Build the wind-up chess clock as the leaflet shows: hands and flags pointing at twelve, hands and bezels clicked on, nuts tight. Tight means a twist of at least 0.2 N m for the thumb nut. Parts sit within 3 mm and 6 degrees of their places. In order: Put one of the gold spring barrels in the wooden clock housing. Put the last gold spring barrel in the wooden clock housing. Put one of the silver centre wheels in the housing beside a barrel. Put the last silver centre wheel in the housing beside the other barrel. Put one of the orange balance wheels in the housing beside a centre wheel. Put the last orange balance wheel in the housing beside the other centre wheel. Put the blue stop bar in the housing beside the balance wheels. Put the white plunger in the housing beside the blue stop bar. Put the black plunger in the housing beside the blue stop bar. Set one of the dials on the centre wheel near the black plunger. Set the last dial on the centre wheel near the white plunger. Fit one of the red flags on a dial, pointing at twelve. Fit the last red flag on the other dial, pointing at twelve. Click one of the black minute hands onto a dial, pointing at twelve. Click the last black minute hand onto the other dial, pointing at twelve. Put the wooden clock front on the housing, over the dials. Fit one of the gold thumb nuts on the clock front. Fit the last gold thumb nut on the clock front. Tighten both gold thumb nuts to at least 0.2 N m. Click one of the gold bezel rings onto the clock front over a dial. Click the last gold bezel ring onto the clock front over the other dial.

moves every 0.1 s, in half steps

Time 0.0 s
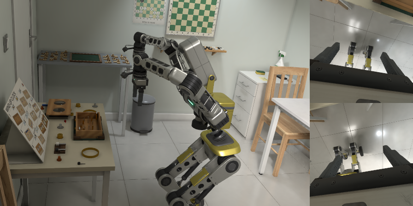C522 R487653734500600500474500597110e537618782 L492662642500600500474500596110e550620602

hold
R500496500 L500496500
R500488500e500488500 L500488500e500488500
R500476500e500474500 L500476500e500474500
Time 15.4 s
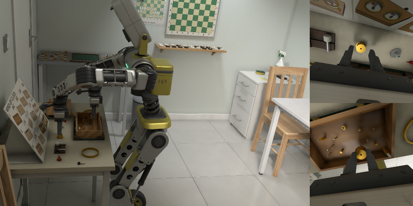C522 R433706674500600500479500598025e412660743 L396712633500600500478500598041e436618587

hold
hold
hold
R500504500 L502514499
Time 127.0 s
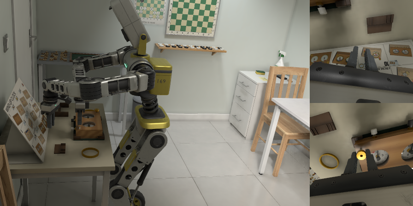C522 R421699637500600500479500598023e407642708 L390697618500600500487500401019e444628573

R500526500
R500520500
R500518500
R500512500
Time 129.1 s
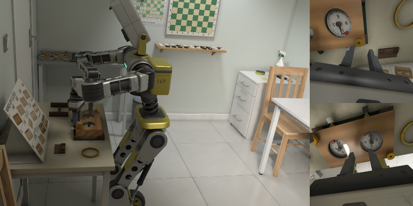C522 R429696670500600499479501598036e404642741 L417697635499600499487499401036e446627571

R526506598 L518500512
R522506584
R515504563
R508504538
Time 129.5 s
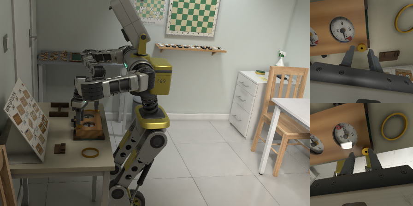C522 R434697691500600499479501598036e408642758 L421697637500600500487499401036e446627571

R505502515
R502500504
hold
hold
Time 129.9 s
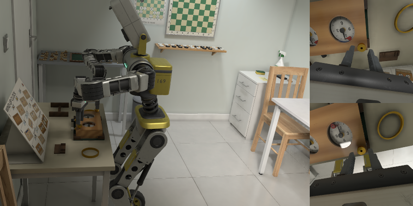C522 R434697693500600500479500598036e409642760 L421697637500600500487500401036e446627571

R498514501 L500514500
R498526501 L500526500
R498530501 L500530500
R498524501 L502524499
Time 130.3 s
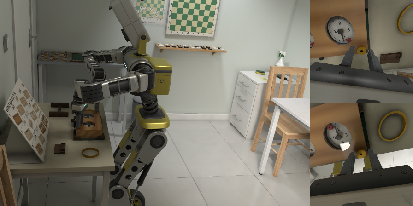C522 R434702693500600500479500598036e410644761 L421701637500600500487500401036e446630572

R500514500 L502514499
R500504500500500500464 L500506500500500500464
hold
R500500500
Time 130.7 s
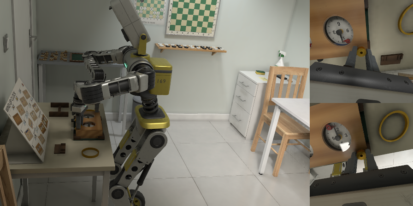C522 R434703693500600500479500598023e410645761 L421703637500600499487499401024e446631572

hold
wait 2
R500502500500506500500 L500502500500508500500
R500502500500542500500 L500502500500544500500
R500502500500580500500 L500502500500584500500
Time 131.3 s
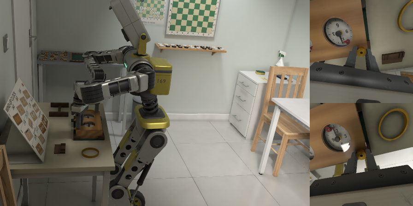C522 R434703693500600500483500599023e411646761 L421703637500600499481499402024e446630572

R500502500500598500500 L500502500500602500500e495486504
R500502500500602500500 L500502500502606499500
R500502500500602500500 L500502500500606500500
R500502500500602500500 L500502500500606500500
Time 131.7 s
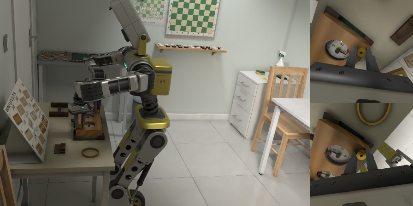C522 R434703693500600500559500580023e412651762 L421703637500600500414500448024e445628572

R500502500500604500500 L500502500500608500500
R500502500500604500500 L500502500500608500500e495486504
R499502498500602500500 L500502500500606500500
R499502498500602500500 L500502500500606500500
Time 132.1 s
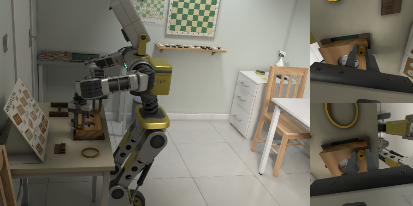C522 R434704693500600500598500518022e415656762 L421703637500600500403500524024e445625573

R499502498500602500500 L500502500500606500500
R499502498500602500500 L500502500500606500500
R499502498500602500500e509514500 L500502500500606500500e496488506
R499502498500602500500e500498500 L500502500500608500500
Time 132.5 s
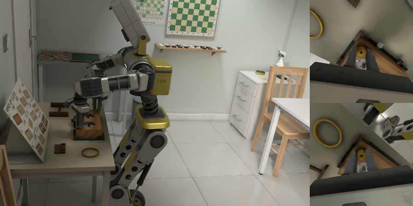C522 R434704693500600500584500446022e418661762 L421703637500600500448500585024e444624573

R497502499500602500500 L500502500500608500500
R497502499500602500500e498500501 L500502500500606500500
R497502499500602500500 L500502500500606500500
R497502499500602500500e500498500 L500502500500606500500
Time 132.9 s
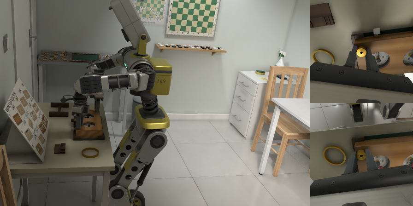C522 R434704693500600500534500406022e418661762 L421704637500600500514500599024e444622574

R497502499500602500500e500496500 L500502500500606500500
R497502499500602500500e501500502 L500502500500600500500
R498502501500602500500e500500500 L500502500500564500500
R498502501500596500500 L500502500500524500500
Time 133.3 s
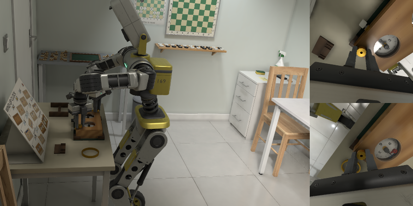C522 R434704693500600500452500412022e418661762 L421704637500600500578500563024e443621574

R498502501500562500500
hold
hold
hold
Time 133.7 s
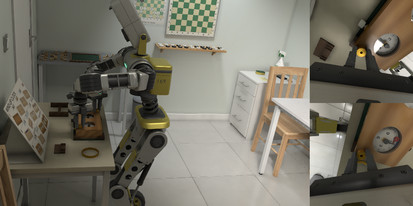C522 R434704693500600500430500428022e419662762 L421704637500600500579500561024e443621574

R498502501500500500510 L500502500500500500510
R498502501500500500509 L500502500500500500507
hold
hold
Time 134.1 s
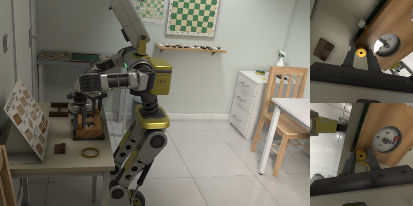C522 R434704693500600500430500429031e419662762 L421704637500600500579500561031e443621574

R500500500500476500500 L500500500500476500500
R500500500500434500500 L500500500500434500500
R500500500500404500500e482470499 L500500500500404500500e500504500
R500500500500394500500 L500500500500394500500
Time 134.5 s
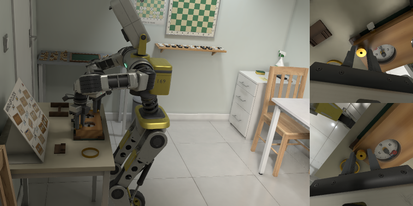C522 R434704693500600500474500404031e417659762 L421704637500600500540500592031e443622574

R500500500500394500500 L500500500500394500500
R500500500500394500500 L500500500500392500500
R500500500500394500500 L500500500500392500500
R500500500500394500500 L500500500500394500500e500502500
